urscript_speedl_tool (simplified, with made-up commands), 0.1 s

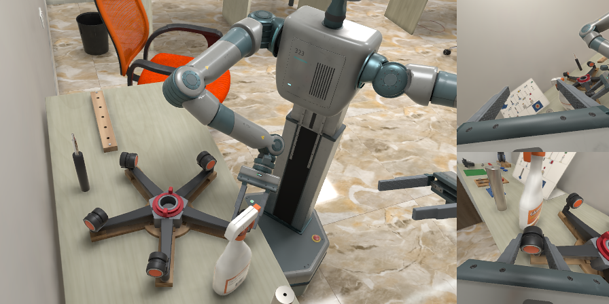R 143 997 745, -28 59 -75, -93 1 36, 56. L 433 626 554, -99 7 -15, -11 41 90, 128. Base. Camera 1092, 6 68 73, 100 -9 0

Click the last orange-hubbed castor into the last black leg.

right: speedl(in_tool([0.009, 0.001, -0.005, 0.00, 0.00, 0.00]), a=5)
right: rq_move(112)
left: speedl(in_tool([0.000, 0.000, 0.000, 0.00, 0.00, 0.00]), a=5)
left: rq_move(0)
set_base([0.000, 0.000, 0.00])
